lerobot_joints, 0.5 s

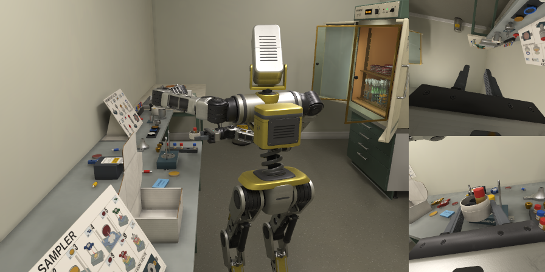R joints 35 -1 -57 78 -72 39 -77, 380 242 138, -8 100 0, 100 8 0, 57. L joints 98 46 -102 81 39 -22 57, 711 230 296, 93 -24 -28, 27 96 8, 34. Torso joints 398. Base. Camera -1305 648 687, 92 -25 -30, -27 -96 -1
{"right_j1.pos": 35.0, "right_j2.pos": -1.3, "right_j3.pos": -56.7, "right_j4.pos": 77.6, "right_j5.pos": -71.9, "right_j6.pos": 39.5, "right_j7.pos": -77.0, "right_grip.pos": 52, "left_j1.pos": 98.4, "left_j2.pos": 46.2, "left_j3.pos": -102.2, "left_j4.pos": 81.0, "left_j5.pos": 38.9, "left_j6.pos": -22.1, "left_j7.pos": 56.9, "left_grip.pos": 31, "t1.pos": 397.6, "forward.pos": 0.0, "left.pos": 0.0, "turn_left.pos": 0.0}

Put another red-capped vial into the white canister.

{"right_j1.pos": 35.0, "right_j2.pos": -1.3, "right_j3.pos": -56.7, "right_j4.pos": 77.6, "right_j5.pos": -71.9, "right_j6.pos": 39.5, "right_j7.pos": -77.0, "right_grip.pos": 43, "left_j1.pos": 94.7, "left_j2.pos": 44.8, "left_j3.pos": -99.3, "left_j4.pos": 77.6, "left_j5.pos": 59.9, "left_j6.pos": -41.9, "left_j7.pos": 71.1, "left_grip.pos": 31, "t1.pos": 397.7, "forward.pos": 0.0, "left.pos": -0.2, "turn_left.pos": 0.0}
